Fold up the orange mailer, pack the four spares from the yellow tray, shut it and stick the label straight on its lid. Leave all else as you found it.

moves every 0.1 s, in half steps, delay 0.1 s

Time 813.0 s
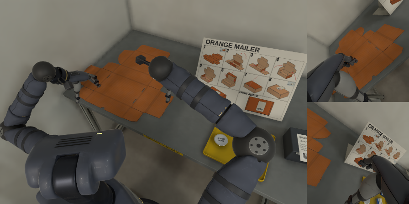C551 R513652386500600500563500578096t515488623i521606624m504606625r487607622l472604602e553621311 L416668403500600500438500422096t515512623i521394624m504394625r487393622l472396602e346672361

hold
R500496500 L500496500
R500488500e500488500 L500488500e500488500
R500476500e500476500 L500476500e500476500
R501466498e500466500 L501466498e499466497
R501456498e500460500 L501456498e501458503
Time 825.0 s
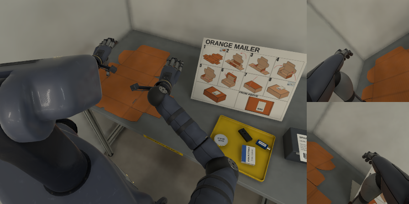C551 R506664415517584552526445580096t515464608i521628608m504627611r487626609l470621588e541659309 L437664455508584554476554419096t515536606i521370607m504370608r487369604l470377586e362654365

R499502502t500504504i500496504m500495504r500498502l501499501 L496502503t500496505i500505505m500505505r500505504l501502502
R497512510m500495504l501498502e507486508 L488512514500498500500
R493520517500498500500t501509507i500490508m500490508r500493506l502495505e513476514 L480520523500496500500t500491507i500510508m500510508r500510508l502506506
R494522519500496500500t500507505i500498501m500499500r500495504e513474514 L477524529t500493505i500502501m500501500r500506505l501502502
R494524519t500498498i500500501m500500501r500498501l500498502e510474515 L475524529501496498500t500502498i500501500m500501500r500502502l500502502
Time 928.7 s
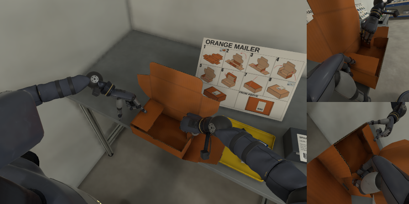C551 R526695365514593534409499541000t517540623i521554626m503548624r488543620l472549609e572621275 L464688385519587455402513483068t515507624i513394623m506456574r490460566l479461560e362639369

L508516502524532515500i499501499
L509516500525532514500i501501500
L509514500523532513500
L508514502523532513500i503502500
L509514500524532511500i503502500e528488515
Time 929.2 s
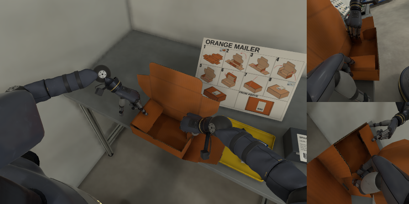C551 R526695365514593533409498541000t517540623i521554626m503548624r488543620l472549609e572621275 L465688387502596472401505512067t515507624i511394623m506456574r490460566l479461560e369638373

L513514498525532505500i504502500
L515516497524532502500i503501500
L515516497523534499500i503500500
L513514498521530500500
L510512499513518501500i502499499
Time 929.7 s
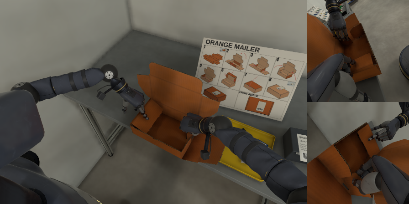C551 R526695365514593533409498541000t517540623i521554626m503548624r488543620l472549609e572621275 L467689387496600495408498539066t515507624i514396624m506456574r490460566l479461560e375637375

Li502498499
Li502497498
Li502496498
Li500502500
Lt500501500i501501501m500500507r500501502
Lt500503499i503499500m499492527r500503515l501502508
